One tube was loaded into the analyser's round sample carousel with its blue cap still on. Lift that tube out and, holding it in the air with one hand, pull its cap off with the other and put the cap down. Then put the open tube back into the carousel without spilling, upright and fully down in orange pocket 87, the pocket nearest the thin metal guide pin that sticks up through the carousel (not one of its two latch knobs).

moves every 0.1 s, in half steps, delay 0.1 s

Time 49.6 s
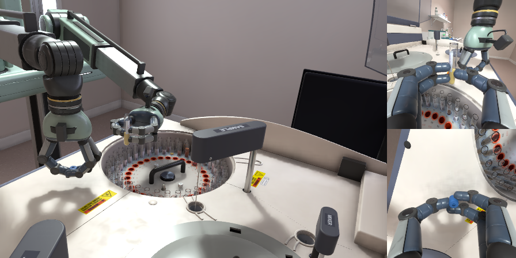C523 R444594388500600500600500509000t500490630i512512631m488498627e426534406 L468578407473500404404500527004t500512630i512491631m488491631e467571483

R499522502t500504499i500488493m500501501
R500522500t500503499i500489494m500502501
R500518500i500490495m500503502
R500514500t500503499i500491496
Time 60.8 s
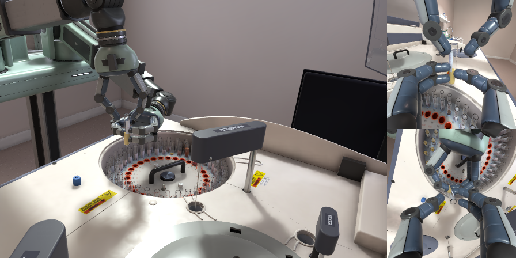C523 R468566409517598494598483505025t500478646i512520646m488520646e437511427 L468578407473500404404500527004t500512630i512491631m488491631e467571483

hold
R500498500t500505500i500496500m500496500
hold
Rt500506500i500496500m500496500
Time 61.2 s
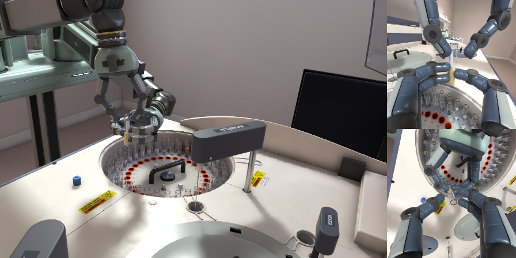C523 R468566409517598494598483505021t500480646i512518646m488518646e437511427 L468578407473500404404500527004t500512630i512491631m488491631e467571483

Rt500506500i500495500m500496500
Rt500505500m500496500
Rt500506500i500495500m500496500
Rt500505500i500495500m500495500
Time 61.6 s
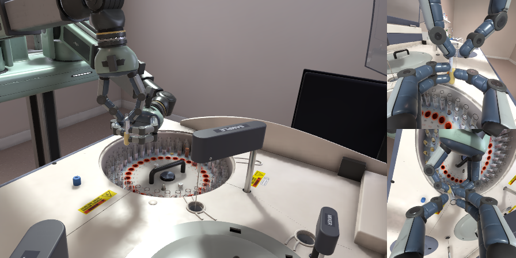C523 R468566409517598494598483505010t500487646i512514646m488515646e437511427 L468578407473500404404500527004t500512630i512491631m488491631e467571483

Rt500503500i500495500m500501500
Rt500500499i500495500
Ri500495500m500500499
Rt500504499i500499500m500497499
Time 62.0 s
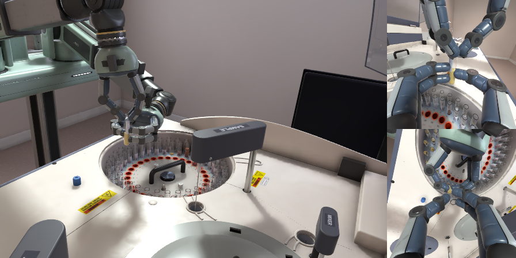C523 R468566409517598493598483505005t500489646i512507647m488515647e437511427 L468578407473500404404500527004t500512630i512491631m488491631e467571483

Rt500507498i500498499m500494499
Rt500510496i500497497m500492497
Rt500509496m500492497
Ri500497498m500491497
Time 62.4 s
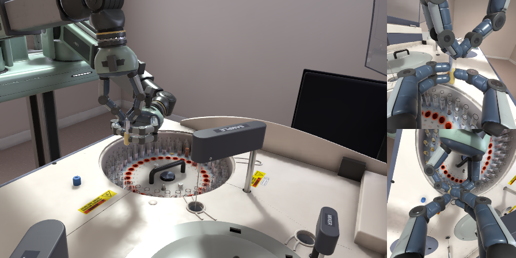C523 R468566409517598494598483505001t500491645i512505645m488514647e437511427 L469578407473500404404500527004t500512630i512491631m488491631e467571483

Ri500499500
hold
hold
Lt500486491i500511494m500511493
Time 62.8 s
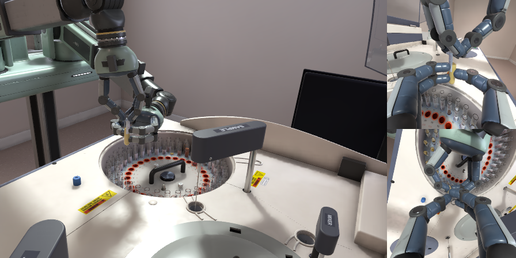C523 R468566409517598494598483505000t500492645i512503644m488514647e437511427 L469578407473500404404500527004t500512630i512491631m488491631e467571483

Lt500496496i500501497m500501497
Lt500509499i500489499m500489499
Lt500514501i500485500m500488499
Lt500515503i500485501m500485501
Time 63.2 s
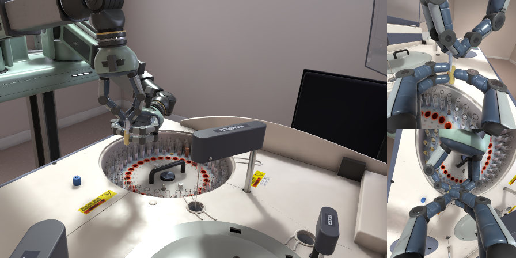C523 R468566409517598494598483505000t500492645i512503644m488514647e437511427 L468578407473500404404500527013t500516628i512485629m488486630e467571483

Lt500508502i500492501m500491501
hold
Lt500500499m500499500
hold
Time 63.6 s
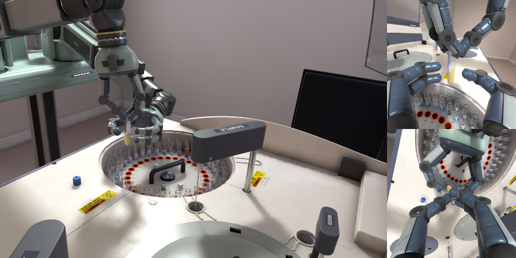C523 R468566409517598493598483505000t500492645i512503644m488514647e437511427 L468578407473500404404500527035t500527631i512475631m488475631e467571483

Lt500499499
L501498508
L506498519
R507500498 L510498543
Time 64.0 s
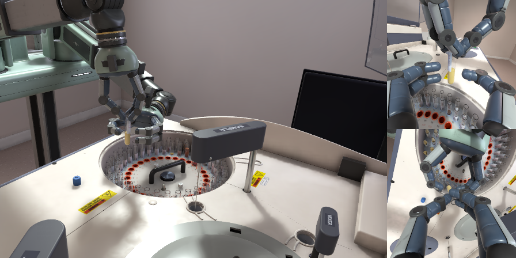C523 R468566409517598494598483505000t500492645i512503644m488514647e437511427 L468578407473500404404500527034t500526630i512475631m488475631e467571483

R519504492 L518498569
R542514484500502500500 L525500596
R568524473 L528500612
R582538467498504499500 L530500620
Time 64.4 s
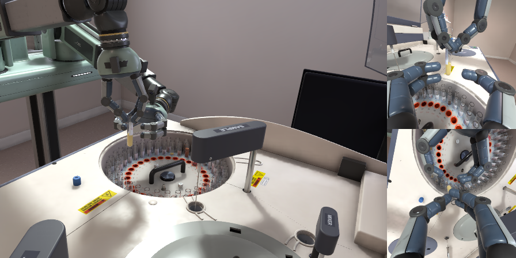C523 R470567408517598494598483505000t500492645i512503644m488514647e439512426 L471578416473500404404500527034t500526630i512475631m488475631e469571491

R585554467 L528500616
R569570472498504499500 L523500602
R549582482 L518500579
R528588489 L511498551
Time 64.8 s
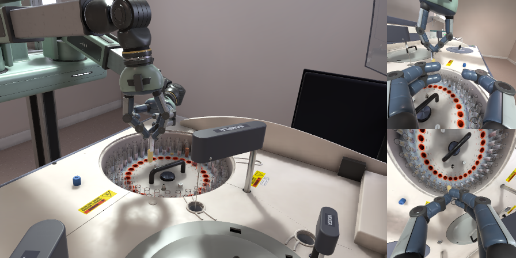C523 R483575403517598493598483503000t500492645i512503644m488514647e452518421 L476578434474500404404500526034t500526630i512475631m488475631e472571507

R514590495501502498500 L505498526
R504584498
R500570500
R497550500
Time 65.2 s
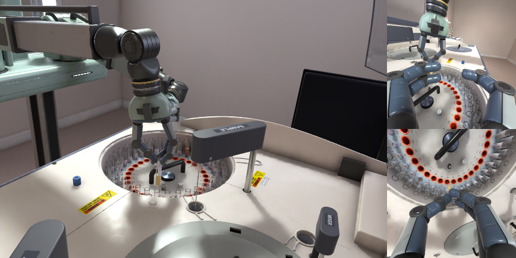C523 R487591401518598493598482501000t500492645i512503644m488514647e455533419 L477578441473500404404500527034t500526630i512475631m488475631e473571512

hold
hold
hold
hold
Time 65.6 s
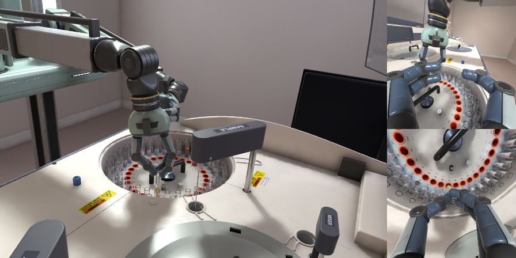C523 R487596401518598493598482501000t500492645i512503644m488514647e455536419 L477578441473500404404500527034t500526630i512475631m488475631e473571512

R500498500
hold
Rt500507498m500490496
hold
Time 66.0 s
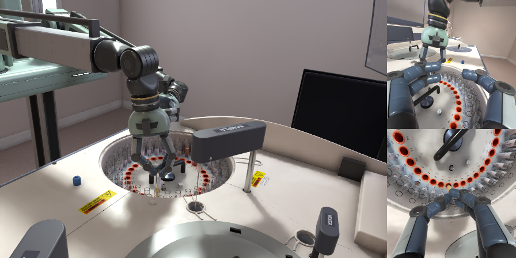C523 R487596401518598493598482501000t500492645i512503644m488514647e455536419 L477578441473500404404500527034t500526630i512475631m488475631e473571512

hold
hold
R500500500500500503500
R500502500
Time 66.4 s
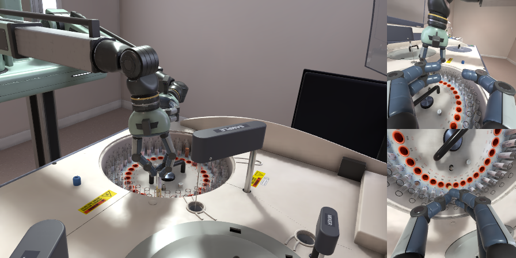C523 R487596401518598493598482501000t500492646i512503644m488514647e455536419 L477578441473500404404500527034t500526630i512475631m488475631e473571512

R500508500
R500514500502500501500
R500520500
R500524500
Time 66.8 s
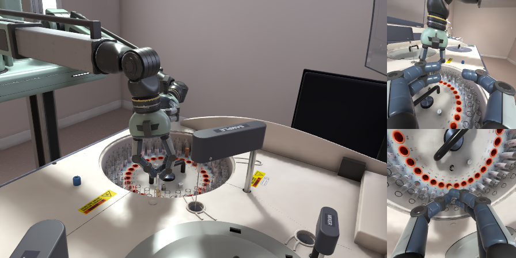C523 R487597401516598493599484501000t500492646i512503644m488514647e456537419 L477578441473500404404500527034t500526630i512475631m488475631e473571512

R500528500
R500530500
R499530502
R500524500
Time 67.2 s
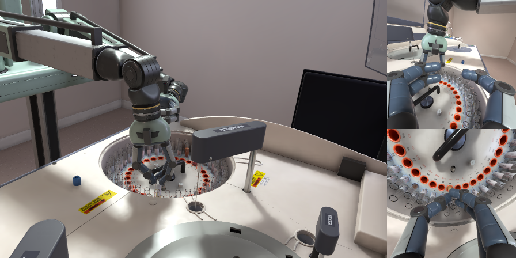C523 R487601401516598494599484501000t500492646i512503644m488514647e456541419 L477578441473500404404500527034t500526630i512475631m488475631e473571512

R500516500
hold
hold
hold
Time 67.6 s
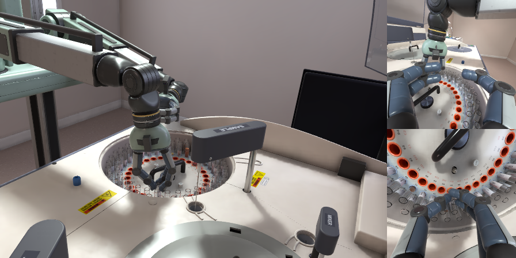C523 R487605401516598494599484501000t500492646i512503644m488514647e456544419 L477578441473500404404500527034t500526630i512475631m488475631e473571512

Rt500505497m500493497
Rt500502499m500497499
Rt500499500i500501500m500501500
Rt500497500i500504500m500503500
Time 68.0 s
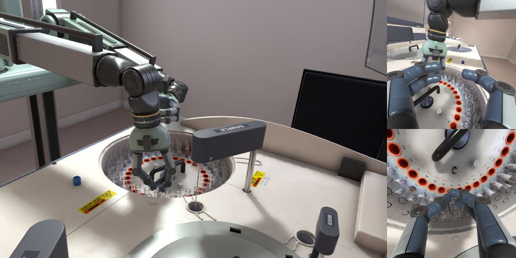C523 R487605401516598494599484501000t500491646i512503644m488514647e456544419 L477578441473500404404500527034t500526630i512475631m488475631e473571512

Rt500495500i500506500m500505500
Rt500487500i500512502m500510500
Rt500490500i500512502m500506500
Rt500494500m500499500
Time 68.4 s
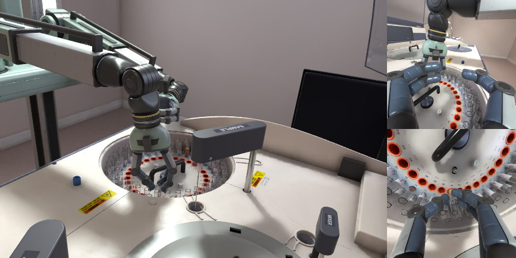C523 R487605401516598494599484501017t500483646i512512645m488522647e456544419 L477578441473500404404500527034t500526630i512475631m488475631e473571512

Rt500499500i500505501
hold
R497496500
R497486500i500501500
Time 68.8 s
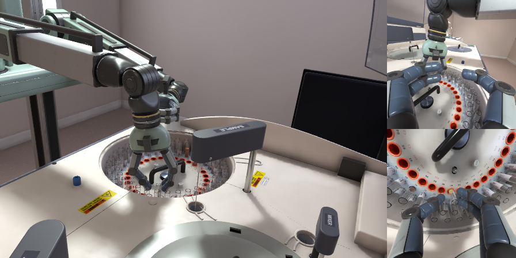C523 R487605401516598494599484501022t500480646i512518647m488519647e456544419 L477578441473500404404500527034t500526630i512475631m488475631e473571512

R499472502
R500452500
R499434502
R494410505
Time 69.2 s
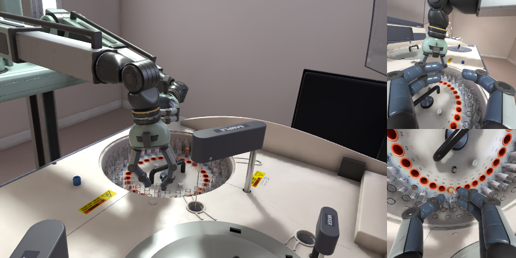C523 R487601401516598494599484501022t500480646i512519647m488519647e456539419 L477578441473500404404500527034t500526630i512475631m488475631e473571512

R483396510
R468392519
R457402527
R457424527
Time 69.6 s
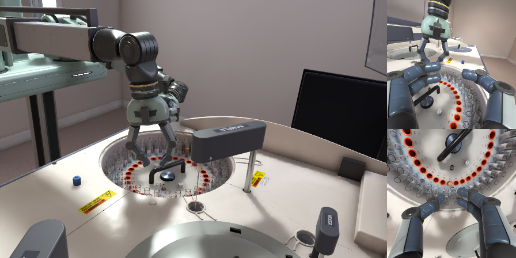C523 R484585403516598494599484501022t500480646i512519647m488519647e452525421 L477578441473500404404500527034t500526630i512475631m488475631e473571512

R465446523
R479468514
hold
hold
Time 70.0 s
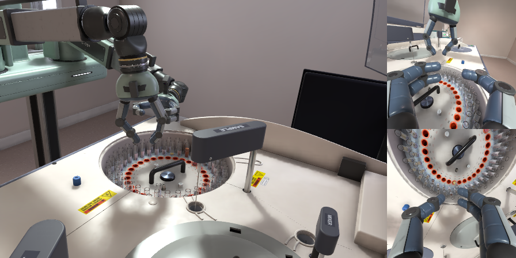C523 R479577406516598494599484501022t500480646i512519647m488519647e448520424 L477578441473500404404500527034t500526630i512475631m488475631e473571512

hold
hold
hold
hold
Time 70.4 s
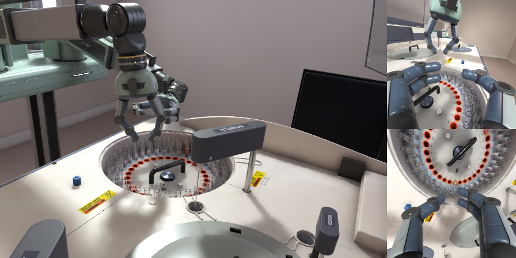C523 R478576407516598494599484501022t500480646i512519647m488519647e447520424 L477578441473500404404500527034t500526630i512475631m488475631e473571512

hold
hold
hold
hold
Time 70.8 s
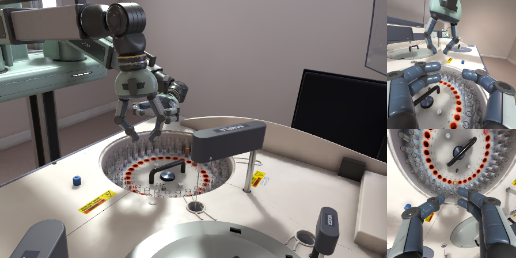C523 R478576407516598494599484501022t500480646i512519647m488519647e447520424 L477578441473500404404500527034t500526630i512475631m488475631e473571512

hold
hold
hold
hold
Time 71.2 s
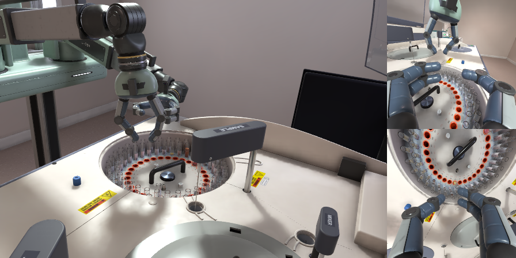C523 R478576407516598494599484501022t500480646i512519647m488519647e447520424 L477578441473500404404500527034t500526630i512475631m488475631e473571512

hold
hold
hold
hold
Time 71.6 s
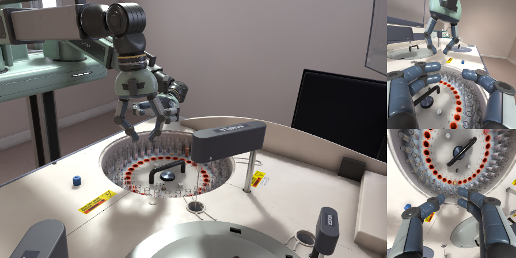C523 R478576407516598494599484501022t500480646i512519647m488519647e447520424 L477578441473500404404500527034t500526630i512475631m488475631e473571512

done
